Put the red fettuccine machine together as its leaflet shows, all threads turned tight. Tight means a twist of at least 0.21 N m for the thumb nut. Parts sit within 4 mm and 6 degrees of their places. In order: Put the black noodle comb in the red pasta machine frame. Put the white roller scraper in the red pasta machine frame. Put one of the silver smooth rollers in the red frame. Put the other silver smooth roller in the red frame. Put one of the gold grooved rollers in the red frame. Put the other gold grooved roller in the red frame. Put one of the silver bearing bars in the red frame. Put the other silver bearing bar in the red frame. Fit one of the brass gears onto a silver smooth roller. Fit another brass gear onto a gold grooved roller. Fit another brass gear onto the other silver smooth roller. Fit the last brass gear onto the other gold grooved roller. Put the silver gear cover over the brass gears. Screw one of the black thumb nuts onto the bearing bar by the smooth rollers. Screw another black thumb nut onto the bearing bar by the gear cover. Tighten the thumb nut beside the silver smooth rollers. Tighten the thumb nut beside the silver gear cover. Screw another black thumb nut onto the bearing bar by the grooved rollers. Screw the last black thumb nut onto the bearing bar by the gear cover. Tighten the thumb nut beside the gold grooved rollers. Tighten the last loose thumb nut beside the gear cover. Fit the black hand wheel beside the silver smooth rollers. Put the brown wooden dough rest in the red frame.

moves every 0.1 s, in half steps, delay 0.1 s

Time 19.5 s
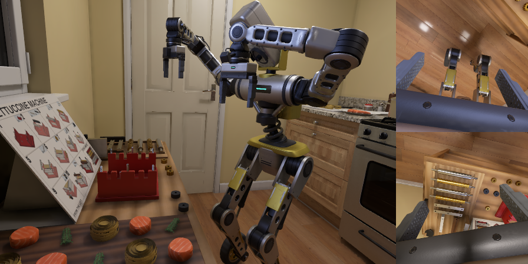C512 R473502525500600500563500422110e496458592 L532521447500600500437500578110e595479414

hold
B504500503
B515500512
B530501524
B543501535
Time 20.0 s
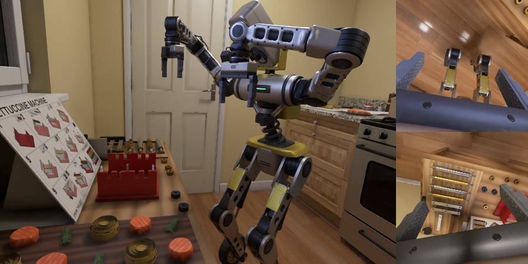C512 R470502520500600500565500424110e494458589 L531521444500600500435500576110e595479412

R498502494 B552502542
L500500497 B558502547
B559503548
B556503546
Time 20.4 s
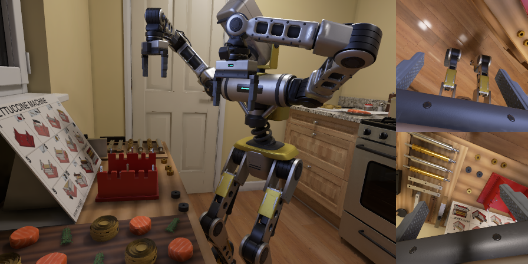C512 R455502488500600500574500433110e471458563 L526521421500600500426500567110e593479400

L501500502 B549502540
B539501531
B526500521
B511500509
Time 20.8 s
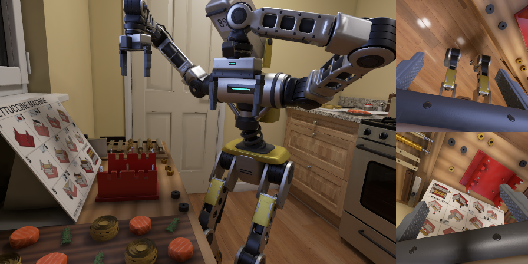C512 R446502460500600500581500442110e452458533 L524522401500600500419500559110e593479386

R501498504 L501498504
hold
hold
R499502498
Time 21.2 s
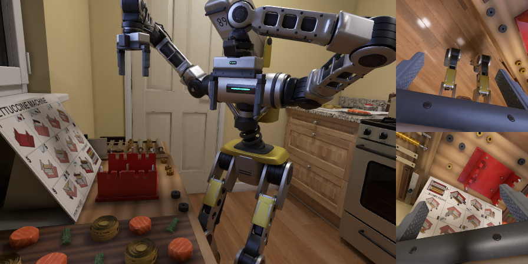C512 R446502459500600500582500442110e450458530 L524521400500600500418500558110e593479385

hold
L500500500
hold
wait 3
B500500492
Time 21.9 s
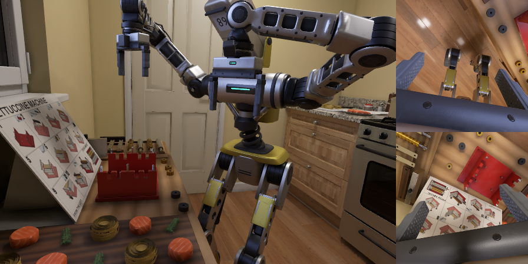C512 R446502459500600500582500442110e450458530 L524521400500600500418500558110e593479385

B500500478
L498500501 B500500461
R500500503 B500500447
R500500503 L498500501 B500500438
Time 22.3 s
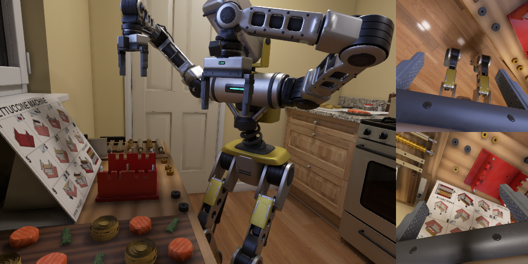C512 R443502468500600500577500436110e453458536 L516521403500600500424500564110e586479383

B500500433
R498500501 B500500433
B500500437
R500500500 B500500446
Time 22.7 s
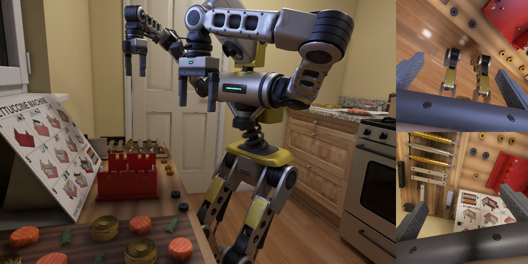C512 R440502491500600500562500422110e462458556 L498521413500600500438500578110e564479379

B500500459
B500500475
R500500497
L502500499
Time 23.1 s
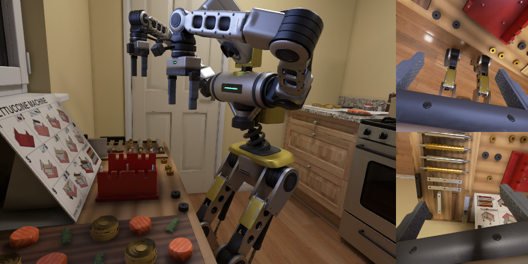C512 R440502504500600500554500416110e471458568 L490521419500600500447500585110e549479379

R500500497
hold
hold
hold
R486520518498506501500 L524508492501494502500
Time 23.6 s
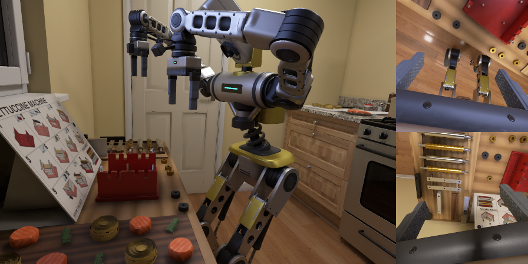C512 R440502503500600500554500416110e471458567 L490521419500600500446500584110e549479379

R471542537495514504500 L551516481505488504500
R459562559490522507500 L575522473510484507500
R452572572486530511460 L590526467514480509460
R447580578483536511460 L597528462516476508460
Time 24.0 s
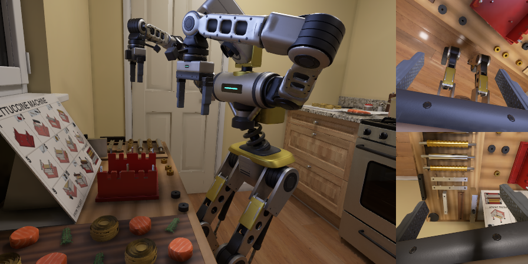C512 R434510510497600496545498411110e470465575 L500524416497600504440495580110e560483374

R443584581483538511460 L600530459514472505460
R441588578484536509460 L603532457507468500468
R441590575487532510500 L606532457504464495500
R439594569492526506500 L606530457497462490500
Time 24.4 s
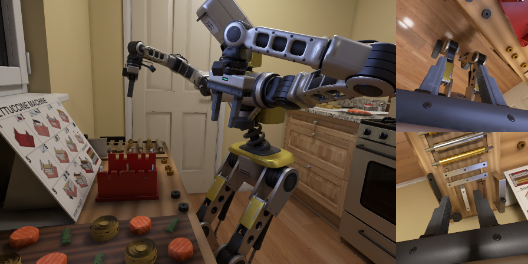C512 R422528527487598485521488403030e472488592 L521531407490599512426485565039e589495370

R440598560497520500500 L604530459492462486500
R445590547505506494500 L588524463489468486500
R451580535510496490500 L571520471489474488500
R453568528514490489500 L560516477491480492500
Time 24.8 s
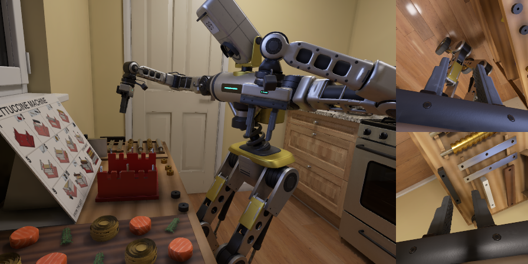C512 R410549539486598484508485401030e471505595 L543537399495600506410493543039e611506376

R456564515517486489500 L547512482495484494500
R460560503517482489500 L535510486496488495500
R465558497514480489500e441468419 L527508489498492497500e518520514
R474554492511486492500
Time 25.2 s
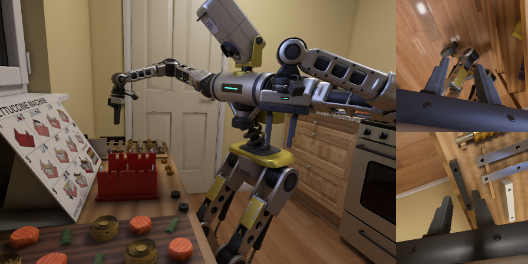C512 R401563544495600494516495401030e462488583 L553540395499600501405499532039e620511382

R484542492508494497500 L504500499
R492524496
R497506500500500500500
hold
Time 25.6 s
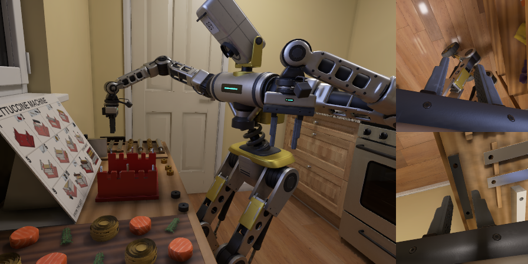C512 R397573543500600500522500403030e455487573 L555541394500600500405500530039e621513383

hold
R499516498
R499532498500498500500
R500538500
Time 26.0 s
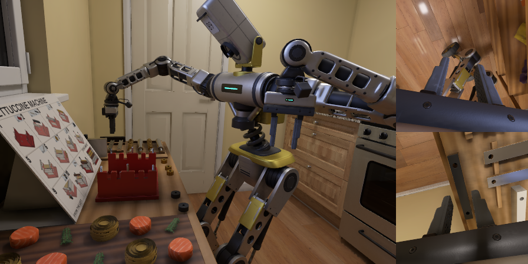C512 R397574542500600500522500403030e455488573 L555540394500600500405500530039e621513383

R500534500
R500524500
R499514498
hold
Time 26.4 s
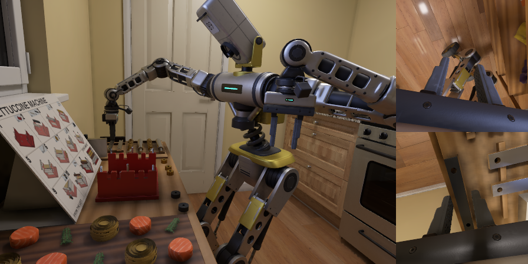C512 R397581542500600500523500403030e453490571 L555540394500600500405500530039e621513383

hold
R500500500500500500470
hold
hold
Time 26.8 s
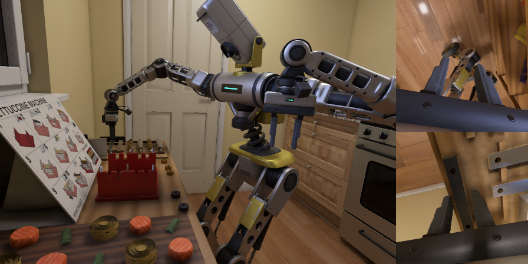C512 R397581542500600500523500403019e452491571 L555540394500600500405500530039e621513383

hold
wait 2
R501484502
R501468502
R502454499
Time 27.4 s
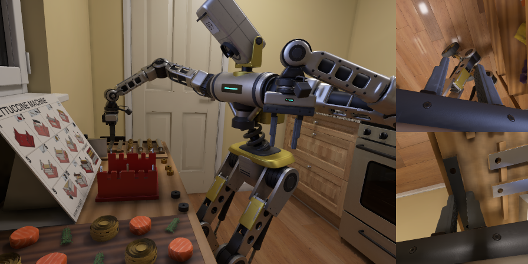C512 R397580542500600500523500403015e453490571 L555541394500600500405500530039e621513383

R500448500498504501500
R493454508488526511500
R488466514479550521500
R489476508472558526500 L500500500
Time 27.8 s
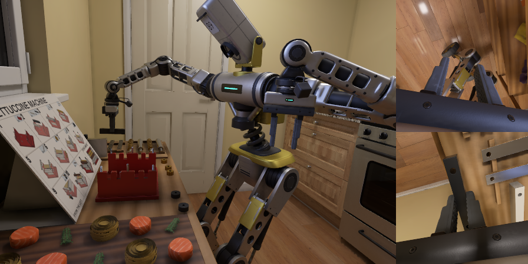C512 R396570543496600497515497401015e457487576 L555541394500600500405500530039e621513383

R493480498471556525500e549536568
R496480488470554523500e550554565
R500482477469550521500e544534547
R504482472469548519500e534492525
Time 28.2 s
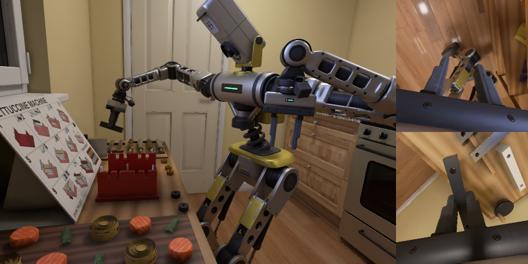C512 R395565543474595482476475406015e468494591 L555541394500600500405500530039e621513383

R506478468468548514500e524462509
R509476463464552512500e518456501
R512478456460554510500e515476504
R515478451460554507500e510500507
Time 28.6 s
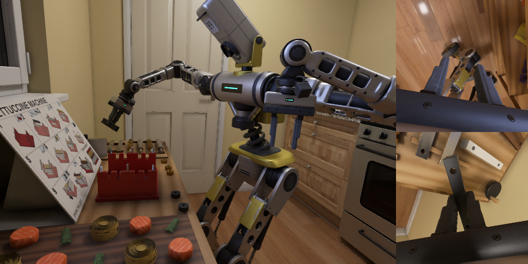C512 R396561536454585473450450429015e473489594 L555541394500600500405500530039e621513383

R518476444458554504500e503528510
R522476436454556499500e497552512
R527476427449558496500
R530476417446560491500
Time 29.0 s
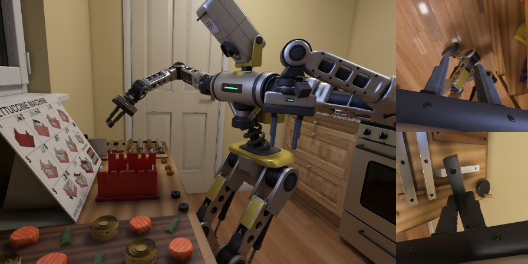C512 R400556524440574470431433472015e474494596 L555541394500600500405500530039e621513383

R531474411442562486500e463662471
R536476405441562479500e448658429
R540474394442560474500e440642395
R544480389444560470500e440620368
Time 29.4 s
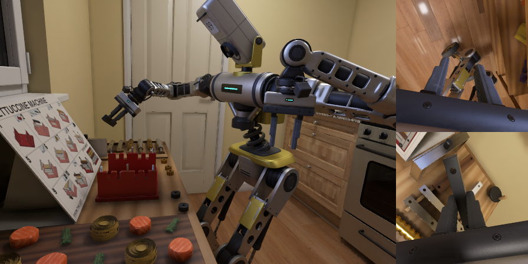C512 R407551505433568469426442533015e466525589 L555540394500600500405500530039e621513383

R545484391446560466500
R545486391450558460500e450550352
R548490391453558455500e451504366
R546492392459560453500e455474378
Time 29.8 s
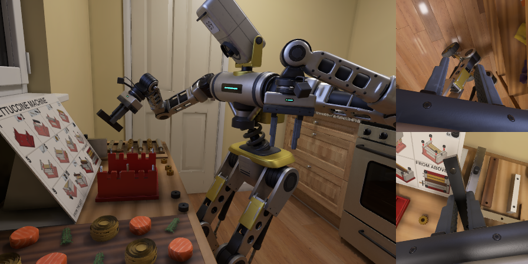C512 R417547481438573470442483579015e455545559 L555541394500600500405500530039e621513383

R547494394464560452500e464462387
R546498395470562450500e474454389
R545502398474564449500e483448392
R545506401481566449500e491442399
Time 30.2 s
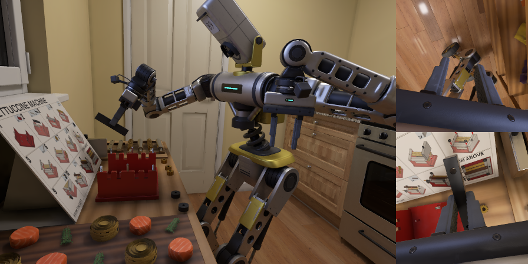C512 R427546458454585474484521597015e447537533 L555541394500600500405500530039e621513383

R545514403487568450500e500442404
R541524409495572451500e510442407
R539536415501576454500e518444411
R534550426504580459500e527462417
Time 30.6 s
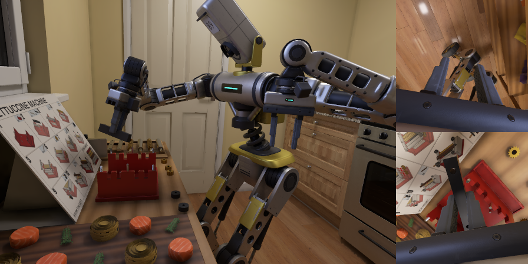C512 R436549437477596485542524588015e447525512 L555541394500600500405500530039e621513383

R527564439507582467500e539496423
R520578457506580475500e538520441
R512584473504572485500
R505574486502556493500
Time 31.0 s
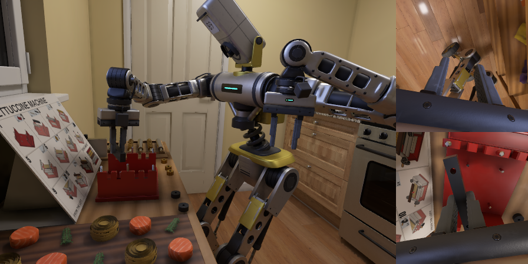C512 R443562424497600498588504548015e454522495 L555541394500600500405500530039e621513383

R504554495500538497500
R502526499499520498500
R498508501
hold
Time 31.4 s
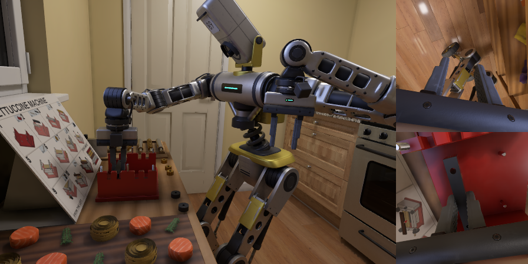C512 R444573422500600500598500519015e457527493 L555541394500600500405500530039e621513383

hold
R500510497503500500500
R500518497
R500524497
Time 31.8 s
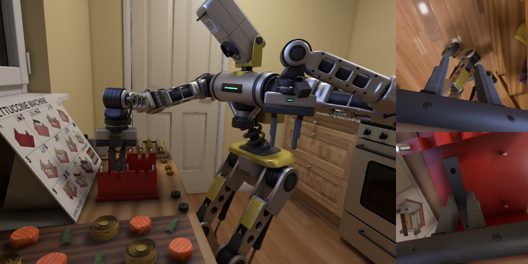C512 R443575422500600501598500519015e458527492 L555541394500600500405500530039e621513383

R500526500
R500526500
R500522500
R500512500
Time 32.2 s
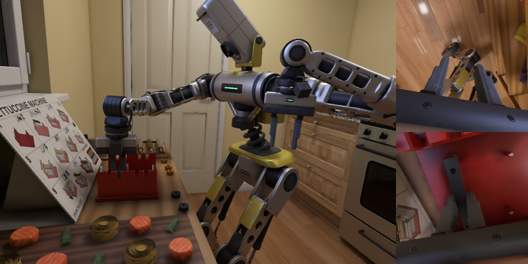C512 R443580422500600501598500519015e459529492 L555541394500600500405500530039e621513383

hold
hold
R500506500500500500510
R500506500500500500509
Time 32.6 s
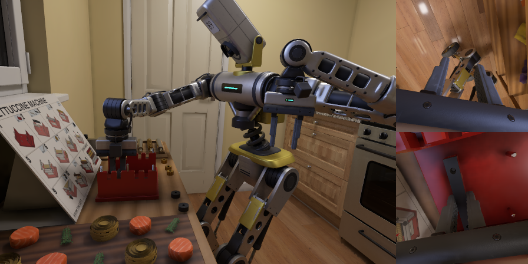C512 R443581422500600501598500519018e459529492 L555541394500600500405500530039e621513383

hold
hold
R500488500
R500468500
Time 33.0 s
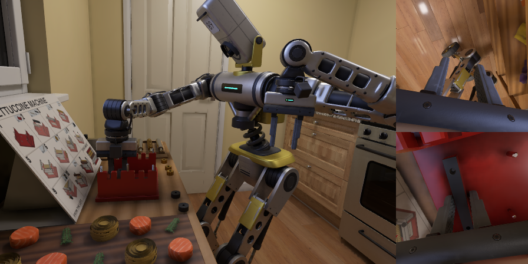C512 R443581422500600501598500519024e459529492 L555541394500600500405500530039e621513383

R498450504500482500500
R493442510499450498500
R481440525500424497500
R470438540500410497500
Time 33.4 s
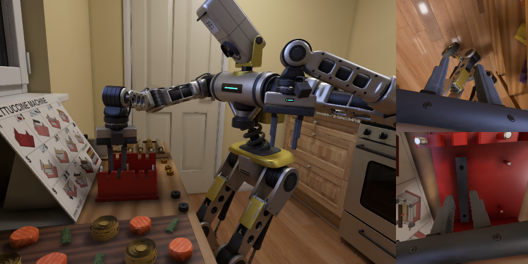C512 R442570423500600500591500542024e457526493 L555541394500600500405500530039e621513383

R460440553499404496500
R456446561499402496500
R454456565498402497500
R451464568498402497500e470470560
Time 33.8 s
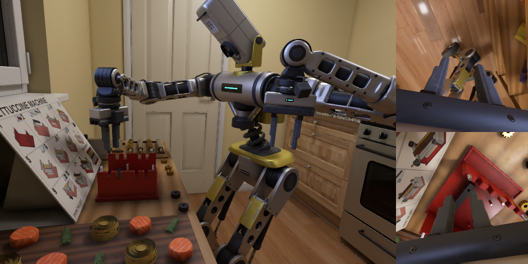C512 R434558435502600501541499591024e450519502 L555541394500600500405500530039e621513383

R449472572498402497506
R449476572496402498500
R452482572496400498500
R450486573496400498500
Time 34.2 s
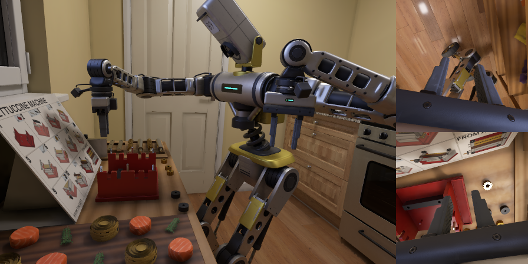C512 R423552450504600500470501595030e444514515 L555541394500600500405500530039e621513383

R450492573497400500500
R451496575496400501500
R451500575496400501500
R451504575496402501500
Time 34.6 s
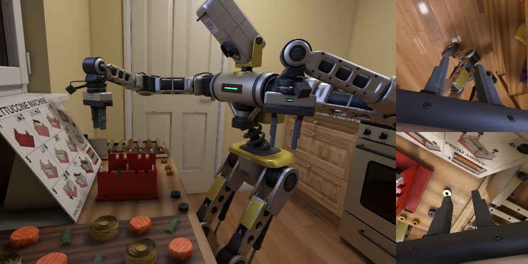C512 R412551467504600500413504549030e441512528 L555541394500600500405500530039e621513383

R451508575497402500500
R451512575497402500500
R451516575496402501500
R452522576497404502500
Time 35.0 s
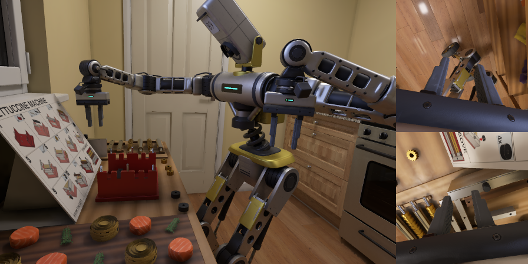C512 R401552483504600500402504479030e441512538 L555541394500600500405500530039e621513383

R454526575497404502500
R456530574497404502500
R456538574498404504500
R457544573500404503500
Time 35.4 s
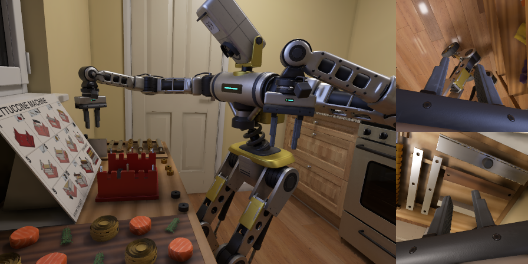C512 R391558499503600499440501420030e442513547 L555541394500600500405500530039e621513383

R462548566500408503500
R470550553500412503500
R481546537500426503500
R489534518500442503500
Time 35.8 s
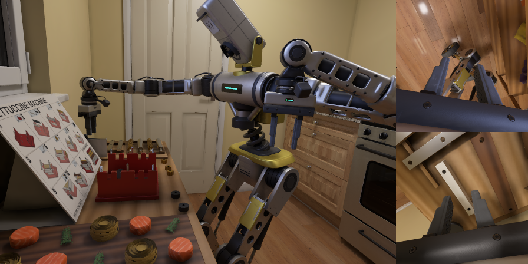C512 R384569512501600500502500400030e443516552 L555541394500600500405500530039e621513383

R496520508501464502500
R498508501500484500500
R500502500500496500500
hold
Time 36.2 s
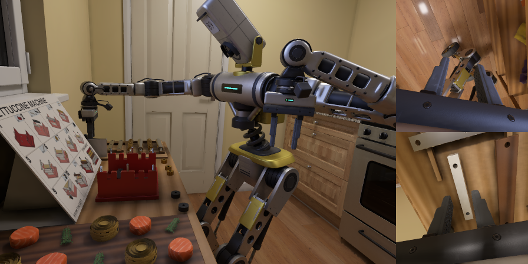C512 R383573514500600500524500403030e443517553 L555541394500600500405500530039e621513383

hold
R499516498
R499532498
R499538498
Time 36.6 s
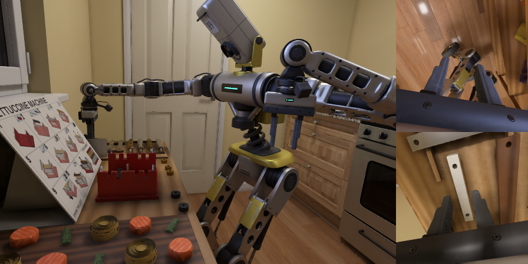C512 R383575514500600500524500403030e443518553 L555541394500600500405500530039e621513383

R500532500
R502524499
R500512500
R500506500
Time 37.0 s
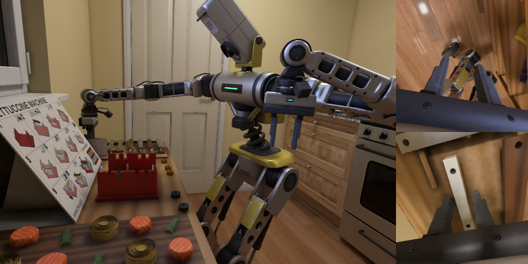C512 R383581513500600500524500403030e444521552 L555541394500600500405500530039e621513383

R500502500
hold
R500500500500498500470
hold
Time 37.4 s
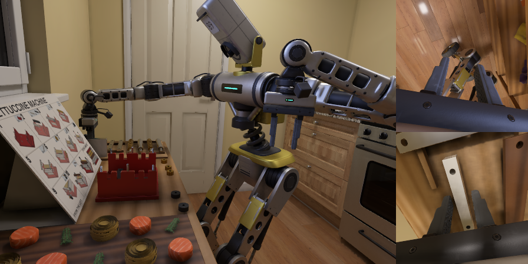C512 R383582513500600500524500403030e444521551 L555541394500600500405500530039e621513383

R500500500500500500500
hold
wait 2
R500484500
R500468500
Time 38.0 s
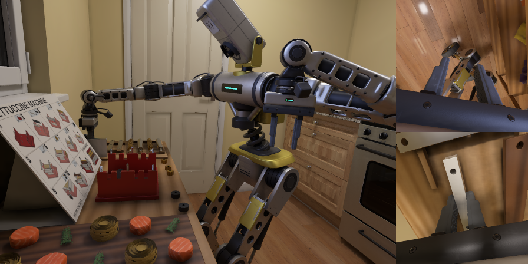C512 R383582513500600500525500403015e444521552 L555541394500600500405500530039e621513383

R500454500
R505446496500502500500
R526438485502516499500
R553434467500530497500
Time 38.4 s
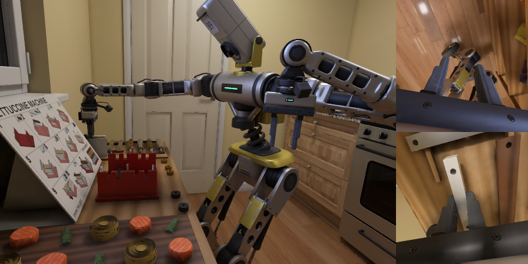C512 R383573513500600500524500403015e443517553 L555541394500600500405500530039e621513383

R573440444500534497500
R584448429501534494500
R587456416501536494500
R587462409501536494500
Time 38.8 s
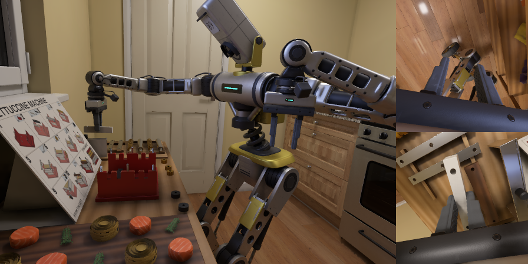C512 R397560503502600501501501400015e444514556 L555541394500600500405500530039e621513383

R586468405502534496500
R583472401500534497500
R582478400500536497500
R581482398502538499500e492478430
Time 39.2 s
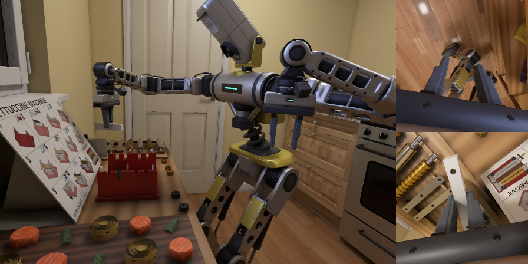C512 R416553483504600501475502403015e442513547 L555541394500600500405500530039e621513383

R578486398502538499500e495470424
R575490398502540499500
R575496398502542499500
R574500396501544502500
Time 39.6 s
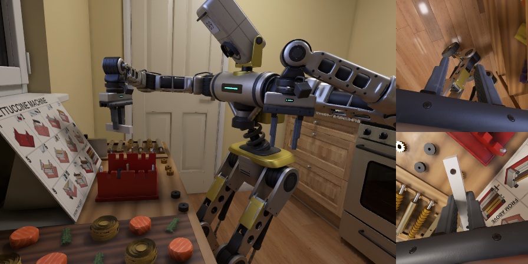C512 R433550461505600501449504414015e441509530 L555541394500600500405500530039e621513383

R574506396500546503500
R574516399501550504500
R571534406501554504500
R565554418499556506500
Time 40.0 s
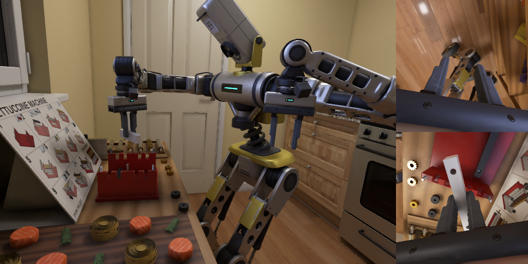C512 R449551438504600501423504437015e446508509 L555541394500600500405500530039e621513383

R549574445498554504500
R531586471498548504500
R514578489498534501500
R506558498498522501500
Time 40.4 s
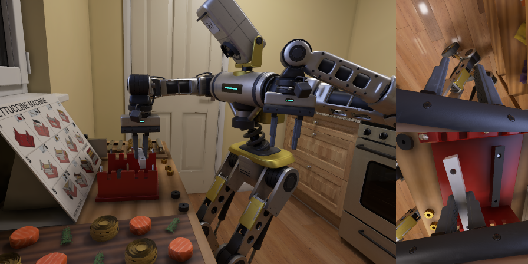C512 R460566426501600500404501471015e452515497 L555541394500600500405500530039e621513383

R501530502
R500510503
R498500501500500500500
hold
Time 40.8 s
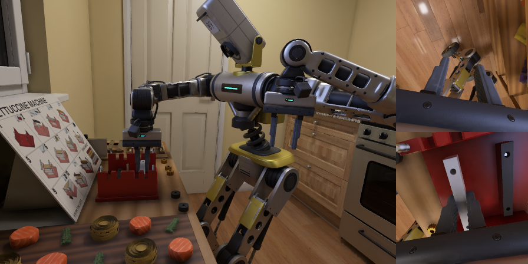C512 R461574426500600500402500481015e452519497 L555541394500600500405500530039e621513383

R500500500
R500506500
R500516500
R500522500502500499500
R501526502
